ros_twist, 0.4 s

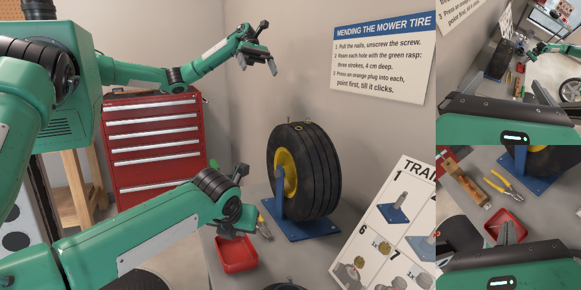R 442 -345 81, 38 45 -81, 77 -64 1, 1. L 678 26 424, -12 -80 -59, -97 -2 23, 110. Base. Camera 254 -846 483, 27 91 -32, 95 -30 -6

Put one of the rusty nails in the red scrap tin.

right_twist: {linear: {x: 0.000, y: 0.001, z: -0.004}, angular: {x: 0.00, y: 0.02, z: -0.01}}
right_gripper: {position: 0.000}
left_twist: {linear: {x: 0.000, y: 0.000, z: 0.000}, angular: {x: 0.00, y: 0.00, z: 0.00}}
left_gripper: {position: 0.110}
cmd_vel: {linear: {x: 0.000, y: 0.000}, angular: {z: 0.000}}
